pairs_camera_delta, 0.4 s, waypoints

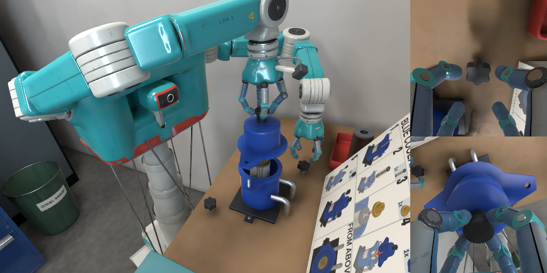R 132 -62 565, 12 83 54, -99 6 12, 26, tips 0 -20 122, 20 0 122, 0 20 122, -20 0 122. L 324 52 782, 12 83 55, 95 -25 18, 53, tips 0 33 123, 33 0 123, 0 -33 123, -32 0 123. Base. Camera 596, -12 -83 -54

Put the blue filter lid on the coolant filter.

R: position x=+7 y=+19 z=+46 rotation rx=-0.2 ry=-4.6 rz=-2.7 grip=-15 thumb thumb_x=+0 thumb_y=+22 thumb_z=-13 index index_x=-31 index_y=-1 index_z=-20 middle middle_x=+0 middle_y=-29 middle_z=-18 ring ring_x=+30 ring_y=-1 ring_z=-19 | L: position x=+0 y=+2 z=+2 rotation rx=+0.0 ry=+0.0 rz=-0.1 grip=-1 index index_x=+0 index_y=+0 index_z=+0 middle middle_x=+0 middle_y=+0 middle_z=+0 ring ring_x=+0 ring_y=+0 ring_z=+0 | base forward=+0 left=+0 turn_left=+0.0
